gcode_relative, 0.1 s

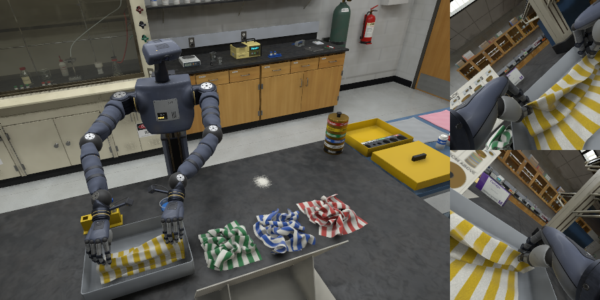R 852 -233 74, 49 2 -87, 87 4 49, 0, tips 16 39 126, 23 54 127, 3 52 127, -13 47 122, -27 48 109. L 825 -19 91, 49 -10 -86, -84 18 -50, 0, tips 15 -35 125, 21 -49 125, 4 -50 127, -13 -47 122, -28 -49 109. Base. Camera 1571 103 899, -84 11 -52, 16 99 -5

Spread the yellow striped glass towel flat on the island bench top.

T1 G91 G1 X-6.2 Y-1.3 Z-3.5 A-0.3 B1.9 C0.0 S0.5
T2 G91 G1 X-6.3 Y-1.1 Z-5.7 A0.5 B2.2 C0.0 S0.0
